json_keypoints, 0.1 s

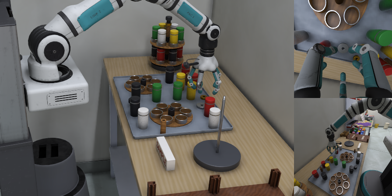R 712 69 103, 0 0 -100, 74 67 0, 73, tips 0 -37 147, 35 -11 146, 22 29 147, -35 49 146, -56 -18 146. Base. Camera -131 -1327 873, 34 82 -46, 93 -37 3
{"arm": {"points": [712.2, 69.4, 223.5, 677.0, 38.0, 103.7, 746.5, 100.5, 103.3], "thumb": [0.0, -36.8, 146.7], "index": [35.1, -11.3, 146.5], "middle": [21.7, 29.5, 146.7], "ring": [-35.5, 49.2, 146.5], "little": [-55.6, -18.4, 146.4]}, "base": [0.0, 0.0, 0.000]}

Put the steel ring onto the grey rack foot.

{"arm": {"points": [713.5, 69.8, 191.2, 680.9, 40.7, 71.4, 745.1, 98.5, 71.1], "thumb": [0.0, -37.5, 146.7], "index": [35.4, -11.5, 146.6], "middle": [21.5, 30.6, 146.6], "ring": [-28.5, 39.2, 146.4], "little": [-44.6, -14.3, 146.4]}, "base": [0.1, 0.0, 0.000]}
